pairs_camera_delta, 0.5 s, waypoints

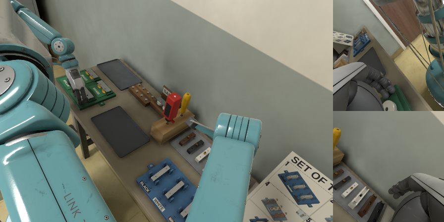R 150 124 542, -17 69 71, 73 -39 56, 96, tips 15 -12 123, 21 106 124, 4 106 125. L -393 -57 909, -17 69 71, -66 -61 43, 40, tips 15 -19 124, 24 -73 126, 7 -73 125. Base. Camera 706, 17 -69 -71

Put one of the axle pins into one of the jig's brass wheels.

R: position x=+0 y=+0 z=+0 | L: position x=-25 y=-12 z=+5 grip=+1 thumb thumb_x=+0 thumb_y=-1 thumb_z=+0 index index_x=+0 index_y=-1 index_z=+0 middle middle_x=+0 middle_y=-1 middle_z=+1 | base forward=+0 left=+0 turn_left=+0.0
